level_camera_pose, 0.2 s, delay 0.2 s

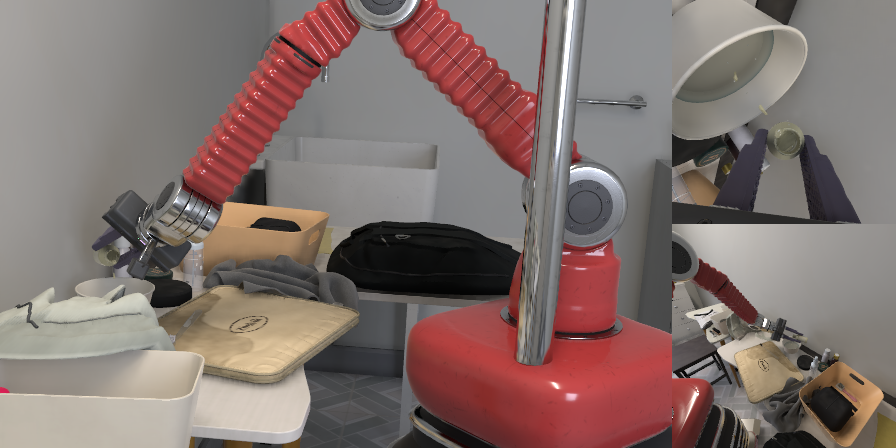R -351 392 1512, -56 43 71, -71 -69 -15, 34. Camera 498, 1 21 98, 100 -4 0
R412598628444543571429431485034

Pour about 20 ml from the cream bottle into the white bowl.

R412598628444543571429431485028
